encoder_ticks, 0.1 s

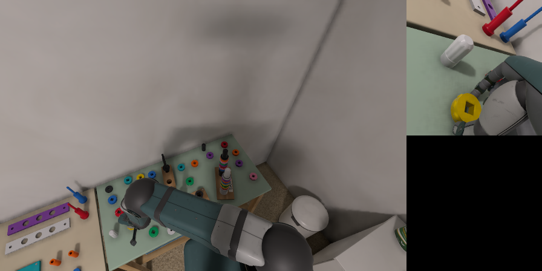R joints -60 91 78 -26 -4, 332 487 16, 3 -2 -100, 46 89 0, 26, tips 15 18 124, 15 74 125, 6 44 73. Torso joints 865. Base. Camera 15 164 1071, 62 -8 -78, -12 -99 0
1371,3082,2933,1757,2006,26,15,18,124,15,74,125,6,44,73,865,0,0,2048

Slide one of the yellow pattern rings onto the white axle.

1371,3082,2933,1757,2006,11,15,29,122,16,63,123,6,44,70,865,0,0,2048
